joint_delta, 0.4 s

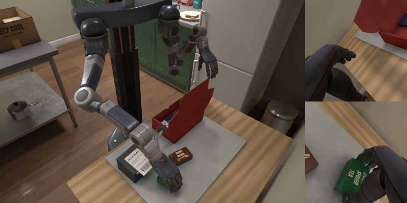R joints 25 67 -73 47 66 -49 -7, 697 -168 847, 0 0 -100, 91 42 0, 70, tips 15 5 125, 21 89 125, 4 90 126, -13 89 122, -28 87 109. L joints 97 17 -39 138 58 -112 -24, 305 324 978, 14 -3 -99, -98 16 -14, 96, tips 15 13 123, 21 -105 125, 4 -106 125, -13 -106 122, -28 -105 102. Torso joints 569. Base. Camera 1039 -422 1618, -67 36 -65, 49 87 -1

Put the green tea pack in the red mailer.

R514540501538511455528485t499513500i500494500m500495500r500498500l500500500 L499502500500501500502500t500500501i500499499m500500500r500500500l500500500
